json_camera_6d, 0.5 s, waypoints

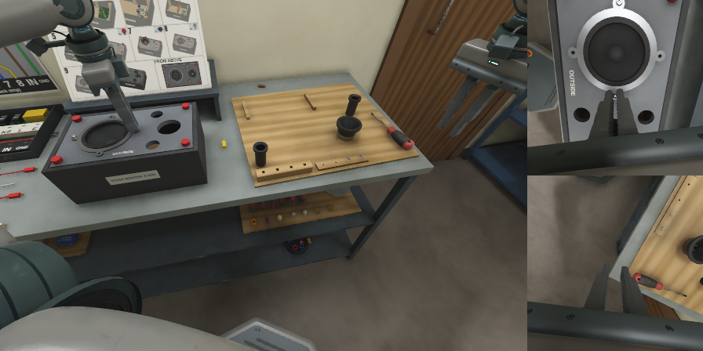R 432 -114 543, 0 64 76, -52 -65 55, 20. L -332 -130 592, 0 64 77, -39 -71 59, 7. Base. Camera 1322, 0 -64 -77
{"right": {"position": [0.432, -0.114, 0.543], "rotation": [-0.852, 0.402, -0.336, -0.524, -0.651, 0.550], "gripper": 0.020}, "left": {"position": [-0.332, -0.130, 0.592], "rotation": [-0.923, 0.298, -0.245, -0.385, -0.705, 0.595], "gripper": 0.007}, "base": [0.000, 0.000, 0.000]}

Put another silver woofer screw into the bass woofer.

{"right": {"position": [0.432, -0.114, 0.543], "rotation": [-0.852, 0.402, -0.336, -0.524, -0.651, 0.549], "gripper": 0.020}, "left": {"position": [-0.333, -0.126, 0.596], "rotation": [-0.995, 0.076, -0.062, -0.098, -0.760, 0.643], "gripper": 0.000}, "base": [0.000, 0.000, 0.000]}
